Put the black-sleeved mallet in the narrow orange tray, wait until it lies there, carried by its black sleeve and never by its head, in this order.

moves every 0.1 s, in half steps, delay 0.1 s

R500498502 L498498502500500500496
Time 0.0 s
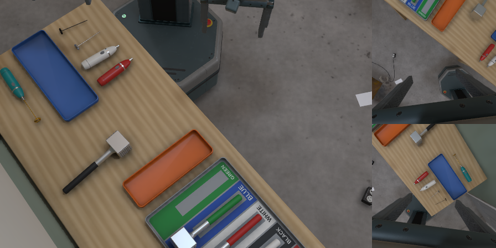C567 R422721424500600500401500512128e344664456 L528731405500600500401500512128e598698438

L482502492498504502500e490490492
Re504502496 L458508474496508502493e478478482
L430516454492512504500e462460472
L408522438488516506493e452450466
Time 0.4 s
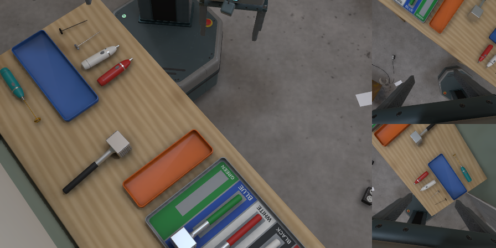C567 R422721424500600500401500512128e344664456 L524732402499600499401499515117e597696437

L396526430486520506500e440458460
R498498504 L392526426484522508493
L390528426486522508500
L390528424484520508493
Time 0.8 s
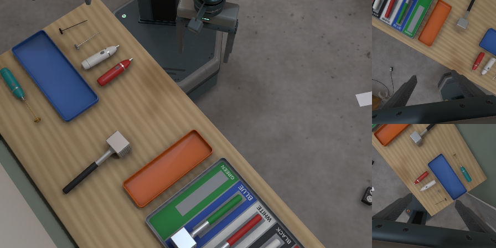C567 R422721424500600500401500512128e344664456 L507737390495600492403498526103e587690430

R500498502 L390532424484520508500
L390534426484520508494
L390534426484522508500
L390534426484522508493e414524468
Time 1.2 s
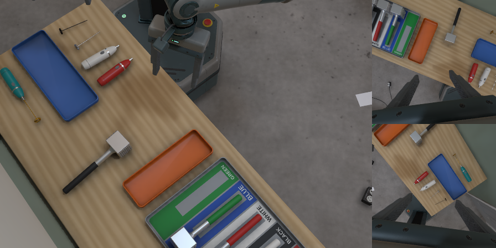C567 R422721424500600500401500512128e344664456 L489743376490598486407496537090e573693422

L390536426484522510500e410522470
L390536426484522510493
L392538428484520508500
L392540428484520508493
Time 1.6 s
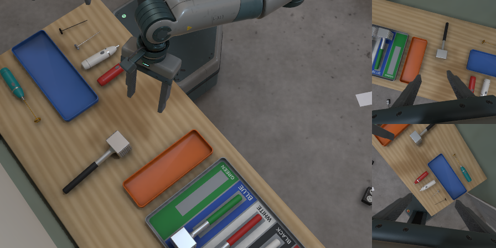C567 R421721424500600500401500512128e344664456 L471749363484597480413496549076e559696417

L392544428484520508500
L394548430486522508494
L396552430484522508500
L398556432484522510493
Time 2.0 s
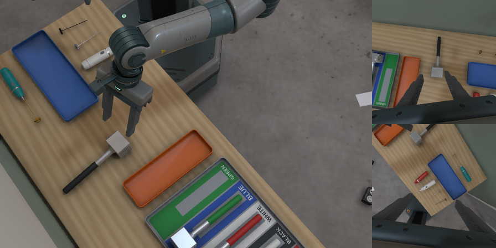C567 R421721424500600500401500512128e344664456 L453757350477594475420496560063e542701414

L404564436484520510500
L410574440484520510496
L426578452484518508500e412546510
L448578466486516506500
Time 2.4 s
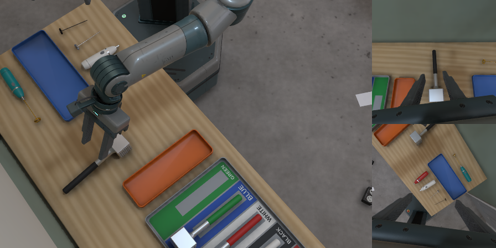C567 R421721424500600500401500512128e344664456 L437768339469591471428498570052e525709413

L470560480490512504500
hold
L498512498
L502502502498500502500
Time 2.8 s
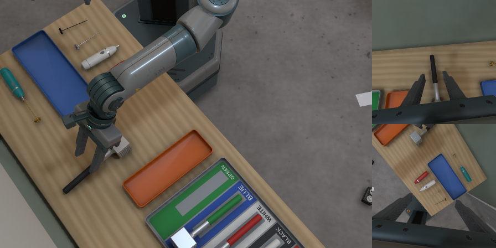C567 R421721424500600500401500512128e344664456 L431778335466589469433500574052e517714415

hold
hold
L504524504500500500496
L504552506500500500494
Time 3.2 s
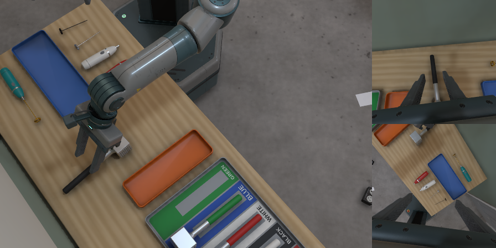C567 R421721424500600500401500512128e344664456 L431778335465588469433500574052e517715415

L504568506
L504566504
L504554502
L502542504
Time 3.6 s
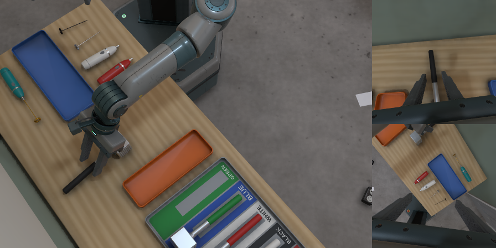C567 R421721424500600500401500512128e344664456 L432789335465588469433500574046e516720416

L502526504
hold
hold
L502498504500500500460
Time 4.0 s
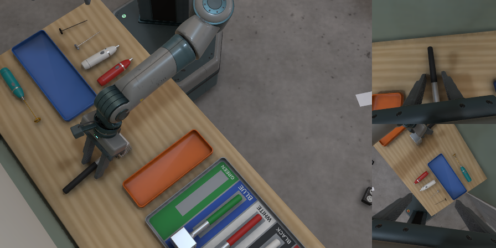C567 R421721424500600500401500512128e344664456 L432794335465588469433500574046e515724417

L502496504500500500460
L502496504500500500472
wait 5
L502494506
hold
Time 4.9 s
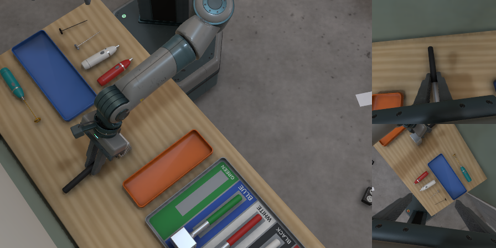C567 R421721424500600500401500512128e344664456 L432794336465588469433500574017e515724417

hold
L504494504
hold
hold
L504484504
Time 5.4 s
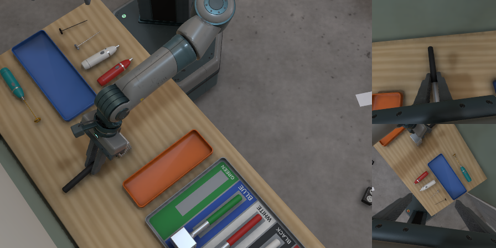C567 R421721424500600500401500512128e344664456 L432793336465588468433500574017e516724417

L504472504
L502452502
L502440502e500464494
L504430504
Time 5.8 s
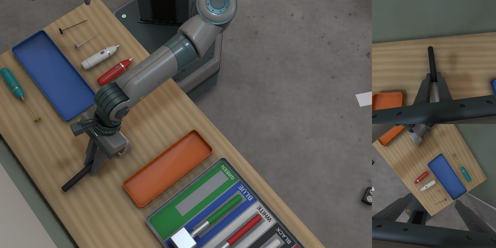C567 R421721424500600500401500512128e344664456 L432790336465588468433500574017e517723417

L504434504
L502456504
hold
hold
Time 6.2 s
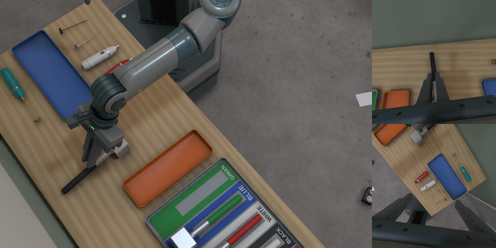C567 R421721424500600500401500512128e344664456 L432780336465588469433500574000e518716415

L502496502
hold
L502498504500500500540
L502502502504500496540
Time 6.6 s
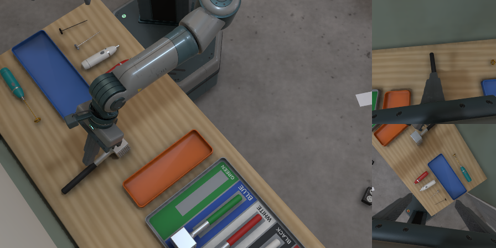C567 R421721424500600500401500512128e344664456 L432779336465589469433500574000e518716415

L500512500508500490540
L498526500512500486515
L496542502514498484504
L498552504512498486500
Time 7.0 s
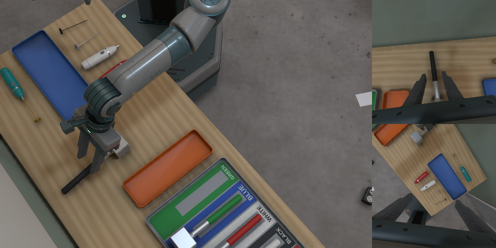C567 R421721424500600500401500512128e344664456 L432782335470592473433500574046e512715416

L500554504508498490500
L504548504
L504536504
L506522504
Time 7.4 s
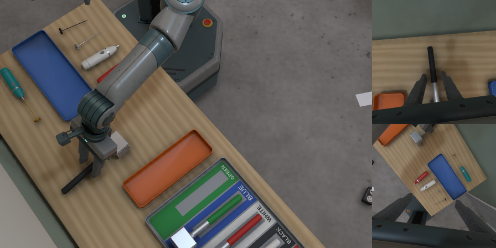C567 R421721424500600500401500512128e344664456 L431791335475594478433499574044e497716419

L504510506
hold
L502498506500500500460
L504496504500500500460
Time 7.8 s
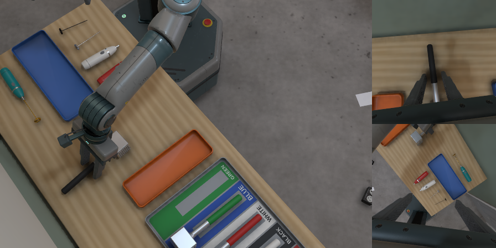C567 R421721424500600500401500512128e344664456 L431794335476594478432500574044e496718420

L504496504500500500468
L504496506
hold
hold
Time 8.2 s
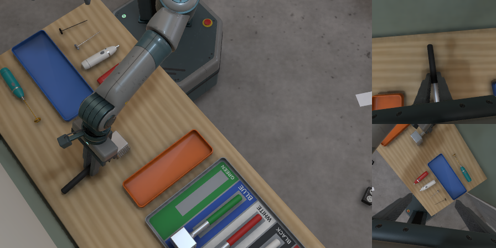C567 R421721424500600500401500512128e344664456 L431794335476595478433500574017e494718421

hold
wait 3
L506496508
hold
hold
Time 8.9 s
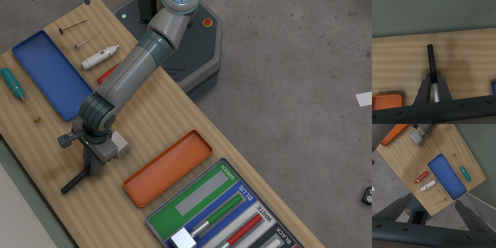C567 R421721424500600500401500512128e344664456 L431794335476595478432500574017e495718421

hold
hold
L504492506
L504486506
L504478506
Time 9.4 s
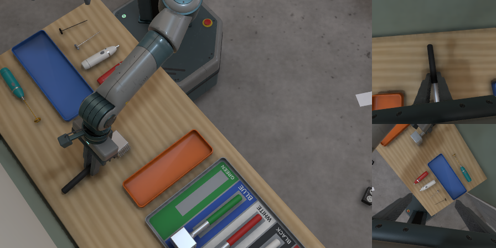C567 R421721424500600500401500512128e344664456 L431794335476594478432500574017e496718420

L504468506
L506460506
L506452508
L506454508
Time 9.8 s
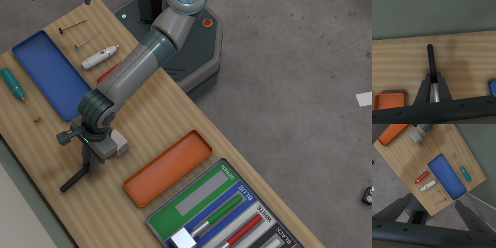C567 R421721424500600500401500512128e344664456 L431790335475594478432500574017e499717419

L504458508
L504470506
hold
L504492506502500498500
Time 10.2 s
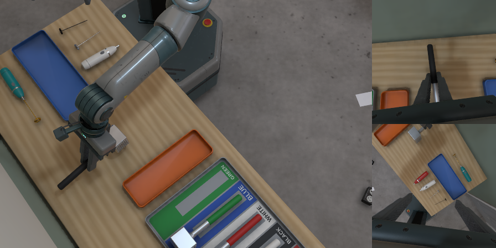C567 R421721424500600500401500512128e344664456 L431784336475594478432500574017e501714418

hold
hold
hold
hold
L516480504
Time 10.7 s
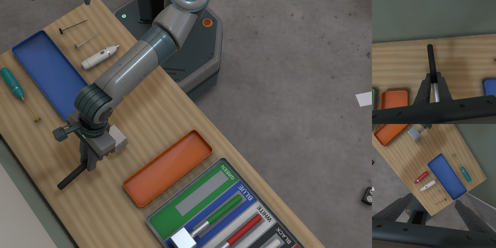C567 R421721424500600500401500512128e344664456 L431784336476595478432500574017e500714418

L534466504
L572464502500502498500e580488480
L606472500502504500500e612494478
L630484498502506500500e628502482
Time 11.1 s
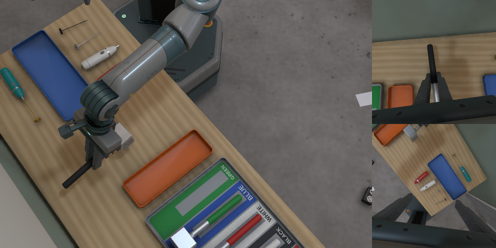C567 R421721424500600500401500512128e344664456 L438780335476595477433501574017e507713416

L640490496502506500500e626506490
L640494496502506498500e618506498
L640496496502506498500e610506504
L638504498502506498500e602510510
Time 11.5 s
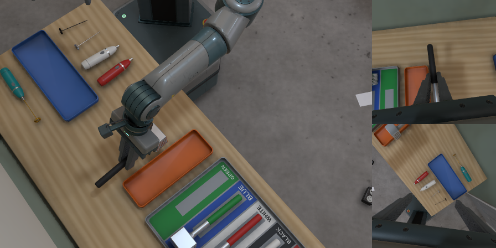C567 R421721424500600500401500512128e344664456 L460779335475594478435500576017e531713414

L630514498502506500500e592514514
L600530500e560522512
L564542500e532524512
L530532502e506518506
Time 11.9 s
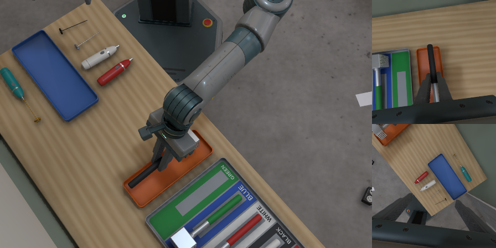C567 R422721424500600500401500512128e344664456 L480783334474594480438499578017e549716416

L512516502500500496500e494506502
Le488498498
hold
hold
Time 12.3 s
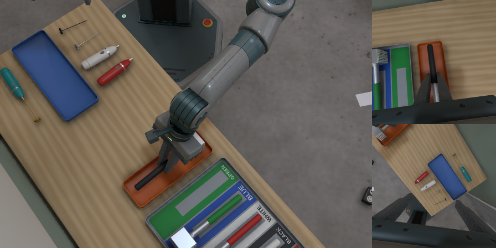C567 R421721424500600500401500512128e344664456 L483786334475595479438500578017e551718417

hold
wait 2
L498496502
L498496500
hold
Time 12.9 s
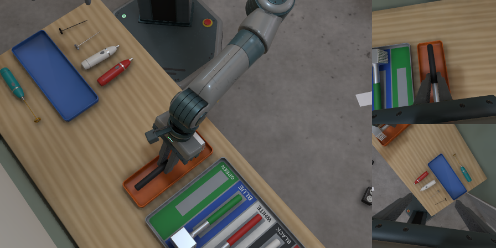C567 R422721424500600500401500512128e344664456 L483786334475595479438500578017e550717417

L498496502
hold
hold
hold
L502512504
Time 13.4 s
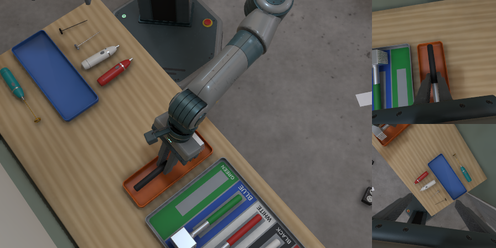C567 R421721424500600500401500512128e344664456 L482787333475595479438500578017e550717417

L502528504
L502534504
L502528502
hold
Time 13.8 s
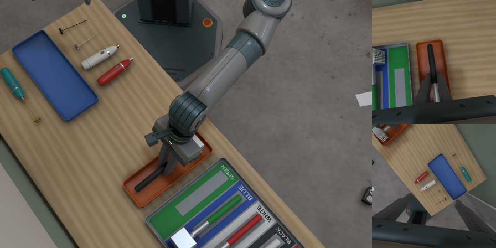C567 R421721424500600500401500512128e344664456 L482791333475595480438500578017e549720417

L502504504
hold
hold
hold
L500498504500500500523
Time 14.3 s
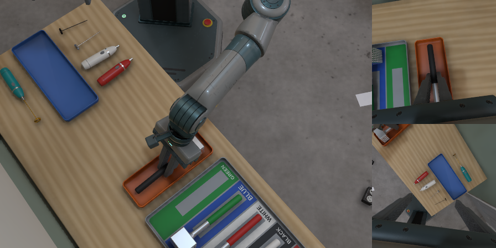C567 R421721424500600500401500512128e344664456 L482793333475595480438500578017e548721417

hold
hold
hold
L502494502
L504472504
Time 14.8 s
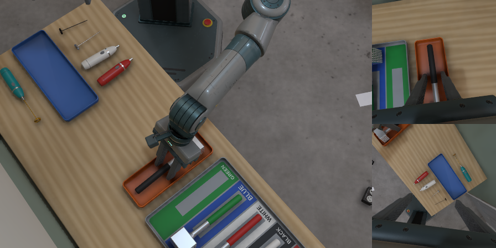C567 R421721424500600500401500512128e344664456 L482793334475595479438500578040e548721417

L508442506
L514412512
L520396518500500500523e536450500
L528386524e542444500
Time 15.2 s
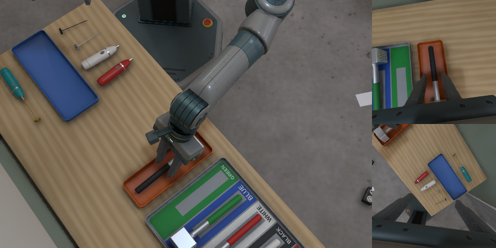C567 R421721424500600500401500512128e344664456 L483786334475595479438500578040e551718417

L532388528500500500525e544446502
L530400526e536452502
L526418522e530460504
L516448516
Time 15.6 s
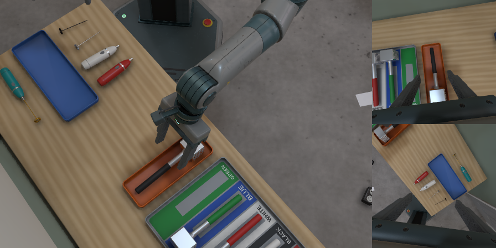C567 R422721424500600500401500512128e344664456 L488767338475594479437501578080e560708418

hold
hold
L500496502
hold
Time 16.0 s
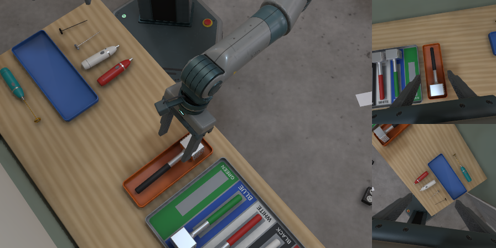C567 R422721424500600500401500512128e344664456 L490761340475595479437501578080e563705419

hold
hold
hold
hold
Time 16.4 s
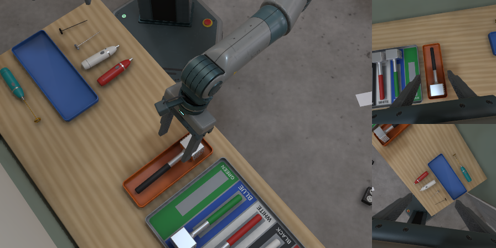C567 R422721424500600500401500512128e344664456 L490761340475595479437501578080e563705418

hold
hold
hold
hold
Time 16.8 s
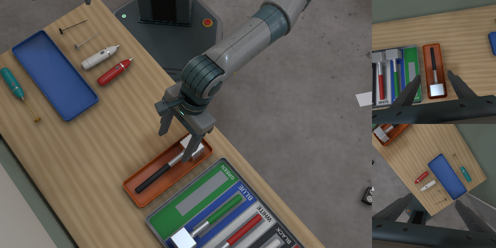C567 R422721424500600500401500512128e344664456 L490761340475595479437501578080e563705418

hold
hold
hold
hold
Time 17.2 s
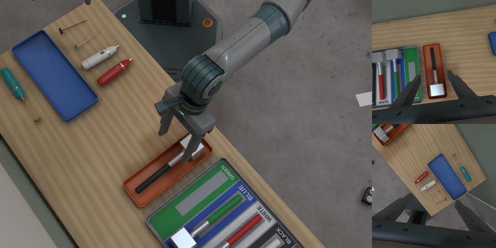C567 R422721424500600500401500512128e344664456 L490761340475595479437501578080e563705418

hold
hold
hold
hold
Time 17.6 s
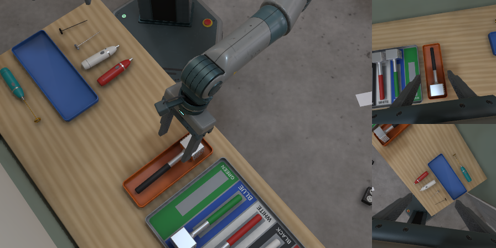C567 R422721424500600500401500512128e344664456 L490761340475595479437501578080e563705418

hold
hold
hold
hold
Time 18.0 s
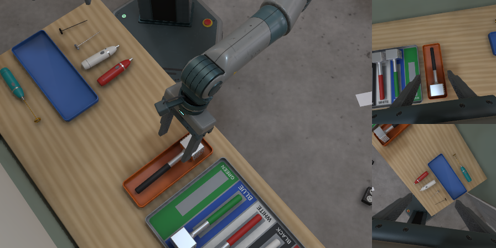C567 R422721424500600500401500512128e344664456 L490761340475595479437501578080e563705418

hold
hold
hold
hold
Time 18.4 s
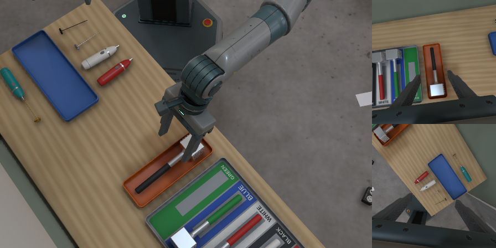C567 R422721424500600500401500512128e344664456 L490761340475595479437501578080e563705418

done
